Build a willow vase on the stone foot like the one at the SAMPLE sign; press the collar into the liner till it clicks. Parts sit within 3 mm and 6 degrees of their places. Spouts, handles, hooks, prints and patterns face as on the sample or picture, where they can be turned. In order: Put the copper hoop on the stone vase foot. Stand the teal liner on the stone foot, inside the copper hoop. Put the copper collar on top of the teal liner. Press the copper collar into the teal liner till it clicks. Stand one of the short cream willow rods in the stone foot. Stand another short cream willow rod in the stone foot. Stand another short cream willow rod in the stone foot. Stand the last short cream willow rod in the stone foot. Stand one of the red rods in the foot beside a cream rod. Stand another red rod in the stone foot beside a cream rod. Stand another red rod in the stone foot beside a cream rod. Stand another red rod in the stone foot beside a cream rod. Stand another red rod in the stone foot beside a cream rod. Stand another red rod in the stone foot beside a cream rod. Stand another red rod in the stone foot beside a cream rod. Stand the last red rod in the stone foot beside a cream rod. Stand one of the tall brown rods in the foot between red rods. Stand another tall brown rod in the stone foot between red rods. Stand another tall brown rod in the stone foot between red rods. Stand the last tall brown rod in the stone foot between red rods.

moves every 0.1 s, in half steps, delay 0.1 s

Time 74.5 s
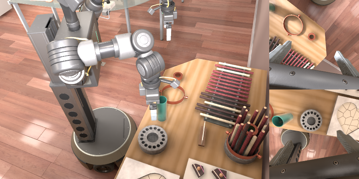C546 R500677392500600500500500400110e436604388 L526671508500600500500500600110e465600550

hold
R500496500 L500496500
R500486500e500486500 L500486500e500486500
R500470500e499470498 L500472500e500470500
R498458501e500458500 L499458502e500458500
R498450501e499454504 L499450502e498456499
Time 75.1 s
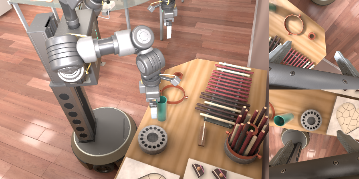C546 R500673392500600500500500400110e436600388 L526666508500600500500500600110e465597550

R499446502e500452506 L500446500e498456499
R501452502e501456502 L500452500e499458498
R500460500e500460500 L500460500e500458500
R500462500e500460500 L500462500e500460500
R500460500e500460500 L500460500e500460500
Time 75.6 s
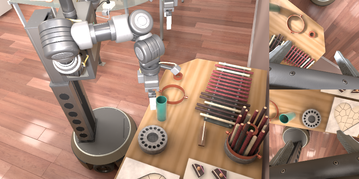C546 R500660392500600500500500400110e436588389 L526653508500600500500500600110e464585549

R500460500e499460498 L498460501e500460500
R500460500e499460498 L498460501e500460500
R500458500e500460500 L500460500e500460500
R500460500e500460500 L500460500e500460500
R501464502e499462498 L500464500e502460501
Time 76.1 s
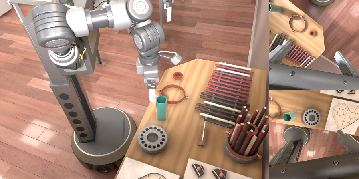C546 R500649392500600500500500400110e436577389 L526642508500600500500500600110e464574549

R499472502e500466494 L500472500e505462503
R500482500e500478494 L501484502e505474503
hold
R500500500
L500498500
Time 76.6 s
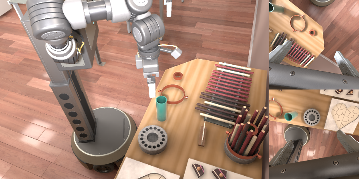C546 R500644392500600500500500400110e436571387 L526638508500600500500500600110e465567550

hold
hold
B500500496
B500500486
B500500473
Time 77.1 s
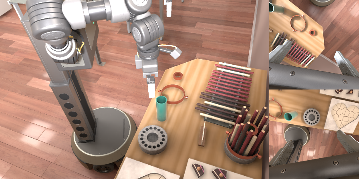C546 R499644392500600500499500400110e436571387 L526638507500600500501500600110e465567550

R497500497 L499498496 B500500459
B501500447
R495500495 L497498495 B501500437
B501500432
B500500426
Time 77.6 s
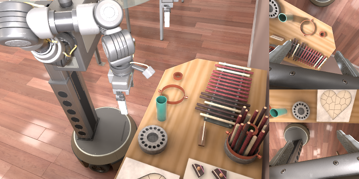C546 R475644374500600500481500402110e415571382 L523638483500600500519500598110e470567538

R498498501 B500500425
B501500426
B501500428
L500500500 B501500434
B500500442
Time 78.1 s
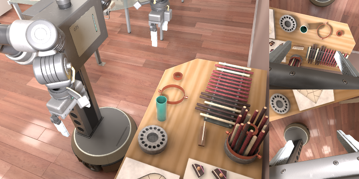C546 R435644357500600500455500411110e379571381 L511637449500600500545500589110e475567516

B500500453
R503498503 L501500504 B500500466
L503500505 B500500479
R505498503 B502500490
R507498502 L505500505 B511500490
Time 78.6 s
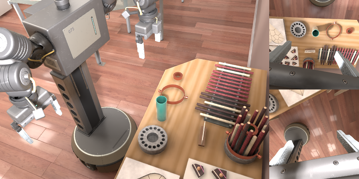C546 R413644353500600500444500417110e359571385 L501637434500600500556500583110e474567503

B525500480
R505504497 L505502495 B540499466
B550498457
R503506487 L505506486 B553498456
B548498461
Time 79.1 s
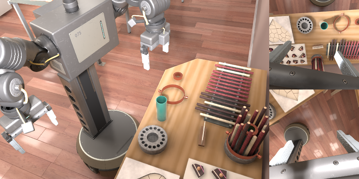C546 R411644341500600500435500424110e360571380 L507637412500600500565500576110e486567486

B537499469
B522499481
R495492514 L496492516
R497494513 L495494514
hold
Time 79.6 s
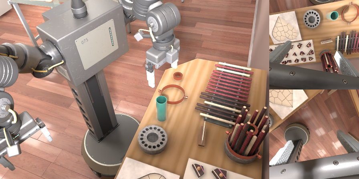C546 R409644332500600500429500429110e361571374 L510638395500600500571500571110e496567468

hold
hold
hold
hold
hold
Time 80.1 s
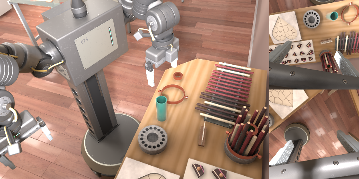C546 R409644332500600500429500429110e361571374 L510638395500600500571500571110e496567468

L503510520500498500460
L511526532500496500460
L516554543500492500460
L518578551500488500460
L519592557500486500460
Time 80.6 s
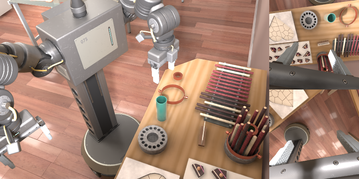C546 R409644332500600500429500429110e361571374 L512646403500600500567500574070e501565472

L520594559500486500465
L517594558500486500500
L517590556500484500500
L517592558500484500500e569532511
L520592559500484500500e587550510
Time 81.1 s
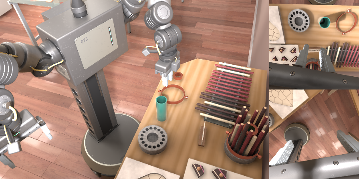C546 R409644333500600500429500429110e361571374 L517671418500600500556500583028e517569477

L522592558500486500500e591562509
L522594558500486500500e587570508
L520594559500484500500e585578509
L517590558500484500500e579582510
L515592558500484500500e576590513
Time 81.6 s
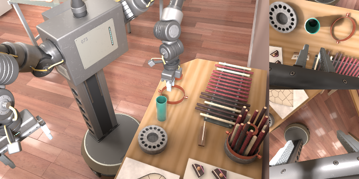C546 R409644333500600500429500429110e361571374 L522696434500600500544500590028e540586479

L516594560500484500500e566590516
L514592560500486500500e558594518
L510594561500486500500e558604524
L506594556500486500500e549608522
L505592550500488500500e539606523
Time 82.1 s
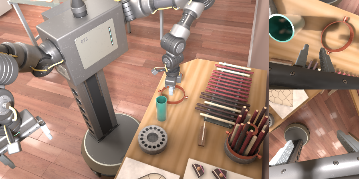C546 R409644333500600500429500429110e361571374 L526722450500600500531500595028e558611484

L501582537500492500500e528600520
L500570523
L501548510499498498500
L499528502
L498514501
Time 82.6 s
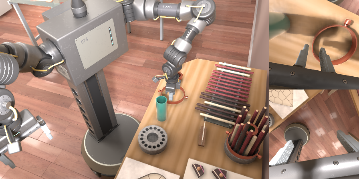C546 R409644333500600500429500429110e361571374 L526740457500600500526500597028e565634488

hold
hold
hold
L499518496
L498538494501500502500
L499544496
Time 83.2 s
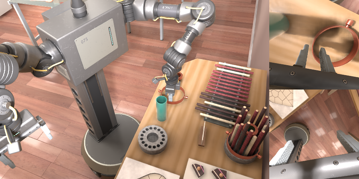C546 R409644333500600500429500429110e361571374 L526742456500600500526500597028e564637487

L501538496
L499528498
L498518501
L500510500
hold
